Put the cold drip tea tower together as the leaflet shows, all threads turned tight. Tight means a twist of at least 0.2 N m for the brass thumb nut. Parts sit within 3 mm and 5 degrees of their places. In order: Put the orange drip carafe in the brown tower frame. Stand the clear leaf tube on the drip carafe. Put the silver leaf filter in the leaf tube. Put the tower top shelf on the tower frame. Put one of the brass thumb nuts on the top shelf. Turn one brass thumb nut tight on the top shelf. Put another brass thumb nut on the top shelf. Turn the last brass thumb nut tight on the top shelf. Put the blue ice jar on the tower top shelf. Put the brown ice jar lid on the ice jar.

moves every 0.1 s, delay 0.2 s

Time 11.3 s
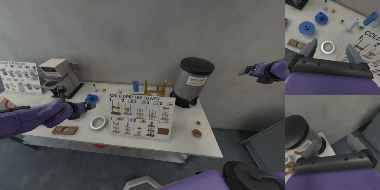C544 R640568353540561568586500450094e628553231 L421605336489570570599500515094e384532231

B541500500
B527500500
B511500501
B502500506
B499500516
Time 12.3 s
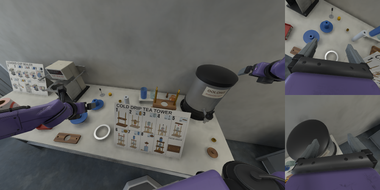C544 R640568353540561568586500450094e627553232 L421605336489571570599500515094e383532237

L499500499500499500500 B500500571
R499500500 L499500499 B500500577
R499500501500499500500 B500500581
R498500501 B500500584
B500500586
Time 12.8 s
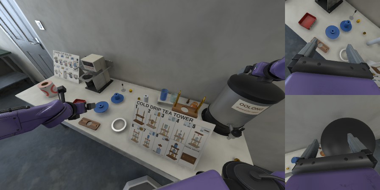C544 R640568354540561568586500450094e627553231 L421605336489571570599500516094e383532238

B500500586
B500500585
B500500582
B500500577
B500500572
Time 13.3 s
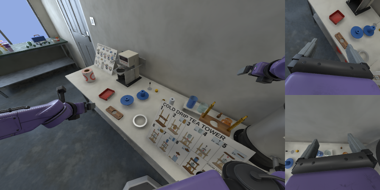C544 R639568354539561568587500450094e627553231 L421605336489571570599500516094e384532238

R501500499 B500500565
B500500558
R501500499 B500500549
B500500540
R501500499 L501500501 B500500529
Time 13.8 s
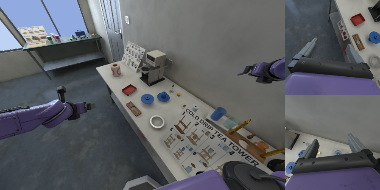C544 R640568354539561568587500450094e627553232 L421605336489571570599500516094e383532237

R501500499500501500500 B500500518
R502500499
R502500499 L502500501500501500500
hold
L501500500
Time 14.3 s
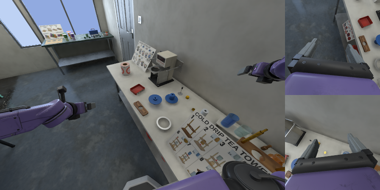C544 R640568353540561568586500450094e627553235 L421605336489571570599500516094e383532235

hold
hold
R507504492499507502500
R514509485497514504500
R520514478496520506500
R522516474495523507500
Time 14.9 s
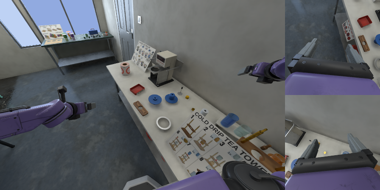C544 R640568353540562568586500449094e627553234 L422605336489571570599500515094e383532235

R522517473495524508500
R522516472495525508500
R522516472495525508500
R523516472495525507500
R522517472495525507500
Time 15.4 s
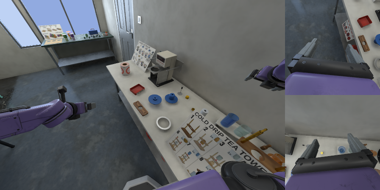C544 R648574344551569551568504427094e624548233 L422605336489571570599500515094e383532235

R522518472495524507500
R521520472495525507500
R520521473496525506500
R519523474496525505500
R518525475496525505495
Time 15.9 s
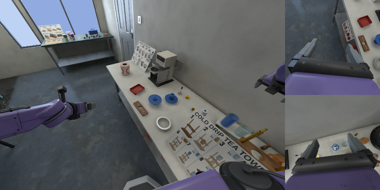C544 R656580333557577529541504409094e622542233 L422605336489571570599500515094e383532235

R516529476496525504500
R515533477497526503497
R513538479497526501500
R512542481497526499494
R509547484497526497500
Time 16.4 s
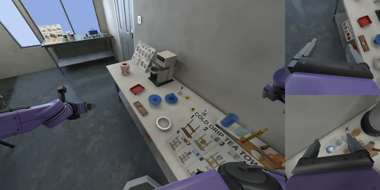C544 R663590324558581506508501400086e620538238 L422605336489571570599500515094e383532235

R507552485498525495495
R505556486498525494500
R505557486498525493495
R505557482498525493500
R506556477498525494500e506517533
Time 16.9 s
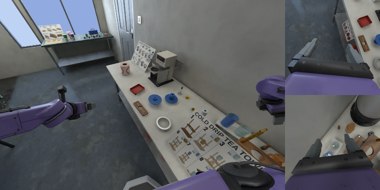C544 R667608317559579484475499403075e621538248 L422605336489571570599500515094e383532235

R509554468498525495500e505516526
R511551460499525496500
R513548452499525497500
R515544448499525498500
R514537451499522499500
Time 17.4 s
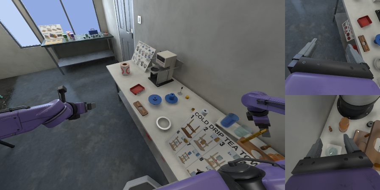C544 R669629308555574462445499417070e624544259 L422605336489571570599500515094e383532235

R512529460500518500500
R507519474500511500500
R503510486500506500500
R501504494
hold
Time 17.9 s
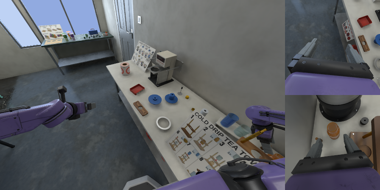C544 R674643291544573448424500435070e625548261 L422605336489571570599500515094e383532235

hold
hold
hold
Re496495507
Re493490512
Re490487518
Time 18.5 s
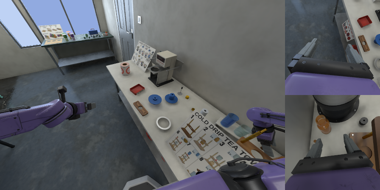C544 R674644290543573447423500437070e625549261 L422605336489571570599500515094e383532235

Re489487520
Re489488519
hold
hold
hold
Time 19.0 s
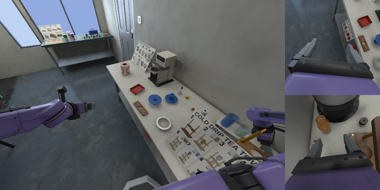C544 R675644290543573447423500437070e622545267 L422605336489571570599500515094e383532235

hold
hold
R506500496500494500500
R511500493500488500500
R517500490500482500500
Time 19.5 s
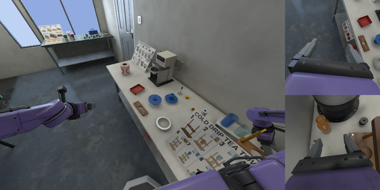C544 R674645290543573447423500436070e621544269 L422605336489571570599500515094e383532235

R519500489501480500500
R519500488501479501500
R519500488501479501500
R519500488500479501500
R518500489500481500500
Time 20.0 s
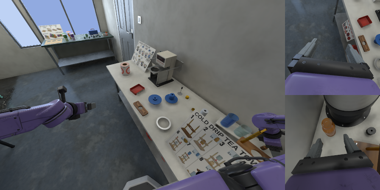C544 R681645286554573459439500421070e621540265 L422605336489571570599500515094e383532235

R512501492500486500500
hold
R503500498500496500500
hold
hold
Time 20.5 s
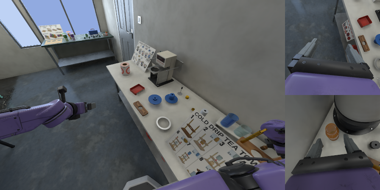C544 R686645283560574470456500410070e620537261 L422605336489571570599500515094e383532235

hold
R504507498
R508516496e505511507
R514527493
R518534492
R520538491
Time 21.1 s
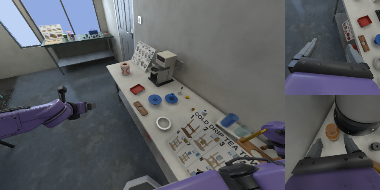C544 R688647282561574471457500410070e621538261 L422605336489571570599500515094e383532235

R520538491
R517533491
R514526493
R511521495
R509517496
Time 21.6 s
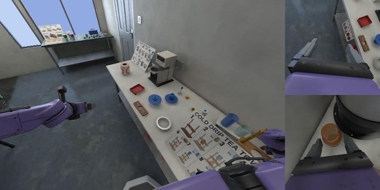C544 R695661279561574470457499410070e625550264 L422605336489571570599500515094e383532235

R506512497
hold
hold
R500500499501500499460
R500500500501500499460
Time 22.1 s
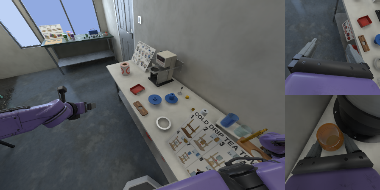C544 R697666277561574471457500410070e627556265 L422605336489571570599500515094e383532235

R500500500500500500460
R500500500500500500490
R500500500500500500490
R500500500500500500490
hold
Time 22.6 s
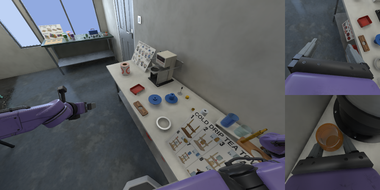C544 R697666277561574471457500410061e627556265 L422605336489571570599500515094e383532235

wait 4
R499490500500502500500
R497481500500506500500
R494477501501513500500
R491480502501519500500
R488485502501524501500
R487489503501526501500e501506505
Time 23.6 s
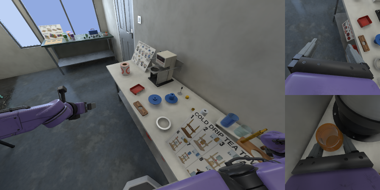C544 R697662277560574468453500412061e626553264 L422605336489571570599500515094e383532235

R486492503501527501500e501508507
R485493503501527501500
R485493503501527501500
R485492504501527501500
R485493504501528501500
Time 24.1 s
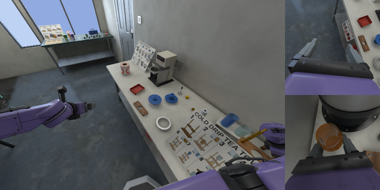C544 R692658278546575452427501432061e627555265 L422605336489571570599500515094e383532235

R485493505501528501500
R485493504500528501500
R485493505500527501500
R485493505500527501500
R485493505501527500500
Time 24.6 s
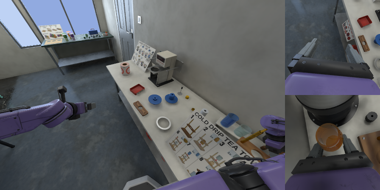C544 R687655280525576440407501463061e628560267 L422605336489571570599500515094e383532235

R484493505501527500500
R483494504501527500500
R480495504500527501500
R477496502499528501500
R471500499497527502500
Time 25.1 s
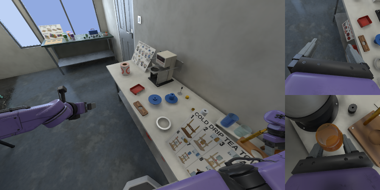C544 R681653282503577436400501497061e628565268 L422605336489571570599500515094e383532235

R467502497496527502500
R467505497496526502500
R471505499497526501500
R476505502498525501500
R480505505498524501500
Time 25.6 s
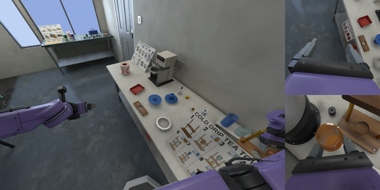C544 R670653282479575437405500532061e629568269 L422605336489571570599500515094e383532235

R483504507499524501500
R485504508500524500500
R485504509500524500500
R486504509500523500500
R486504509500523500500
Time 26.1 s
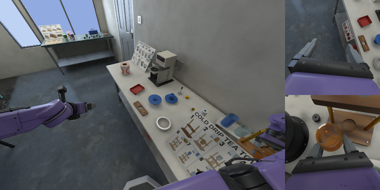C544 R663655284459573446421500561061e629571269 L422605336489571570599500515094e383532235

R487503509500523500500
R487503509500524500500e500497501
R488503509500523500500e499495502
R491502507500517500500
hold
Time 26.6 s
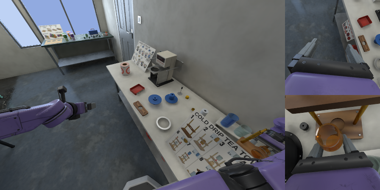C544 R657657287445574461443501582061e629572268 L422605336489571570599500515094e383532235

hold
hold
hold
hold
R491501496
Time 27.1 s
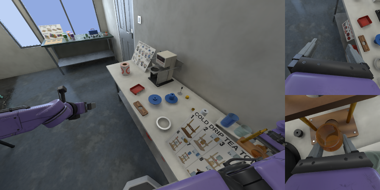C544 R655657289440574469455501590061e629571269 L422605336489571570599500515094e383532235

R482503491
R474504486
R470504483
R468504482
R468504483501500500500
R474505486
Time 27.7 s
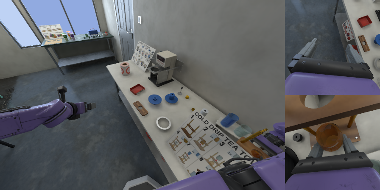C544 R649659286440574469455501589061e628564268 L422605336489571570599500515094e383532235

R480506490
R488507494
R494508497
R498506499
hold
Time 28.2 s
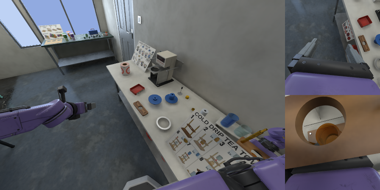C544 R640661281440574470455500589061e627557267 L422605336489571570599500515094e383532235

hold
hold
R500501500500500500510
hold
hold
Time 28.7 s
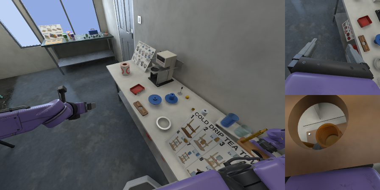C544 R639662281440574470455500589062e627558267 L422605336489571570599500515094e383532235

hold
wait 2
R511496504500502500503
R523492510500504499500
R537487516500506499500
R545482519500508499500
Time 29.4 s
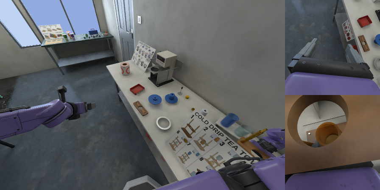C544 R640662281440574470456500590074e627558267 L422605336489571570599500515094e383532235

R544473519501512498500
R538464516501517497500e500502501
R530456512501521495500e497484500
R523453510501524495500
R517457510501525495500
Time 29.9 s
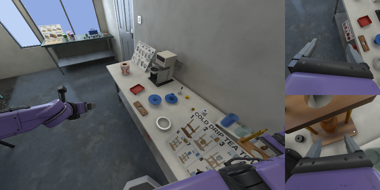C544 R655653288438575480469501595074e628564267 L421605336489571570599500515094e383532235

R513465511501526497500
R509473513501527498500
R507480515501527499500
R505484516500527499500
R504487516500527500500
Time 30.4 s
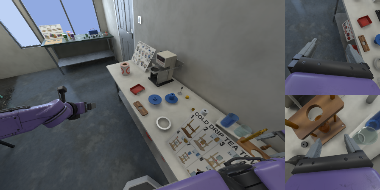C544 R662639292439579501502500600074e627555266 L422605336489571570599500515094e383532235

R503490516500527500500e495485497
R503491516501527500500e495484498
R502493517501527501500
R502493517501527501500
R502494517501527501500
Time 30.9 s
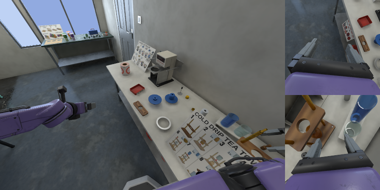C544 R663634298443579522537500593074e625550264 L422605336489571570599500515094e383532235

R503494517500527501500
R503494517500527500500
R503495517500526500500
R503494516501526500500e489481500
R503495516501526501500
